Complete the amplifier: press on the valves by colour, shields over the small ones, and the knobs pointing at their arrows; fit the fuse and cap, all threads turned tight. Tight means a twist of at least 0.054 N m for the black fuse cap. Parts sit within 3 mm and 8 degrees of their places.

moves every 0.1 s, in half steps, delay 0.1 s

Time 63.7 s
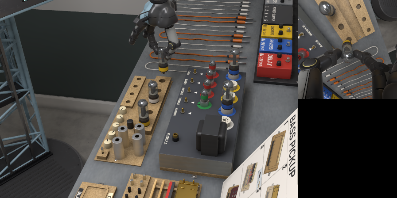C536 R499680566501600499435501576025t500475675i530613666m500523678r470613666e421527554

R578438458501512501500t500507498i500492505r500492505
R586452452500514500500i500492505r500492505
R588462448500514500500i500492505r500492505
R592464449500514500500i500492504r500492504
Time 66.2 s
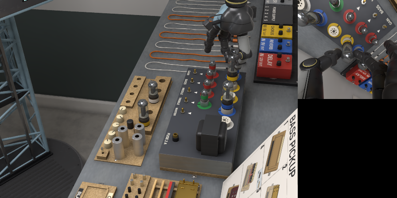C536 R549678538500600500460500591025t500475676i530595676m500523678r470594676e445562549

R500508500
R500508500
R500508500
R499508499
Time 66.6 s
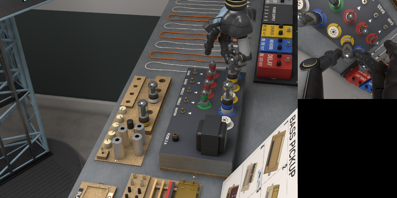C536 R549680538500600500460500591025t500475676i530595676m500523678r470594676e445563548

hold
hold
hold
R499500501t500510497i500502499m500484495r500503499
R499504501t500519493i500505498m500472488r500506497
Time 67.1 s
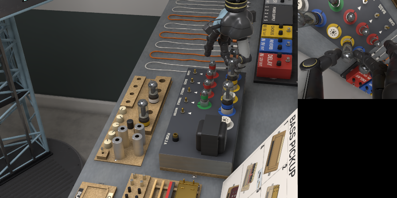C536 R549681538500600500460500591025t500475676i530595676m500523678r470594676e445563548

R500510500t500527488i500504498m500460479r500504498
R500518500t500527488i500501500m500460479r500500499
R500524500t500527488i500498501m500459479r500497501
R499528501i500497501
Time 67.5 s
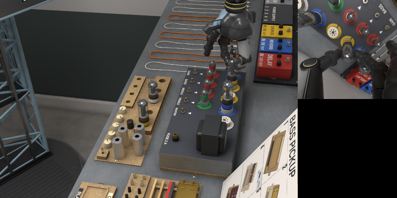C536 R549681538500600500460500591023t500477675i530598675m500522677r470597675e445563548

R497530500i500497501r500498501
R499526501
R499518501
R499510501
